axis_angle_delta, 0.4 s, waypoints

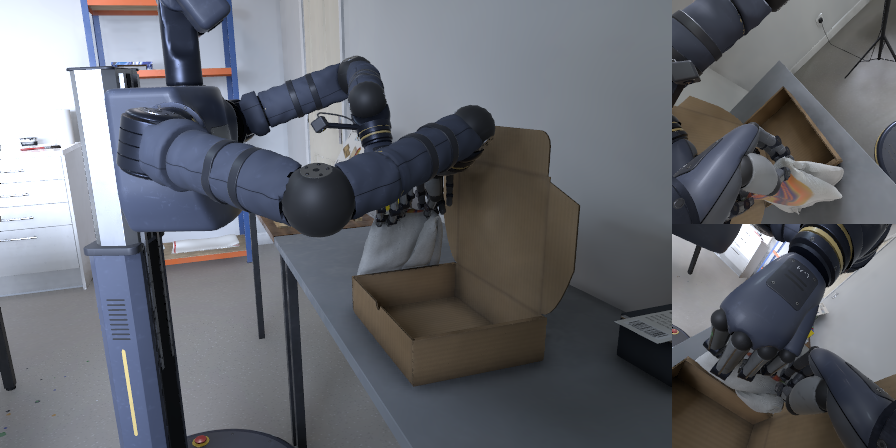R 527 -58 194, 1 23 -97, -35 91 21, 0, tips 20 51 120, 20 64 127, 4 48 122, -13 50 122, -27 52 109. L 432 -84 194, 0 23 -97, -34 91 22, 1, tips 10 -43 122, 23 -56 125, 5 -60 126, -13 -54 121, -27 -53 109. Base. Camera 419 -1044 433, -7 96 -25, 100 7 -4

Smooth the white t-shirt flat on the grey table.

right position: 0.8 -2.3 -0.7; rotation: 0.92 0.40 -0.05 1.0; gripper: 0.1; thumb: 0.1 2.9 -2.0; index: 0.0 -3.2 -1.4; middle: 0.1 -0.4 -0.2; ring: 0.0 0.0 0.0; little: 0.0 0.0 0.0
left position: 0.8 -2.3 -0.6; rotation: 0.95 0.15 0.27 1.0; gripper: 0.0; thumb: 1.1 -3.8 -2.3; index: -0.4 2.3 -1.1; middle: 0.0 1.5 -0.7; ring: 0.1 0.6 -0.3; little: 0.0 0.0 0.0
base: 0.0 0.0 0.0
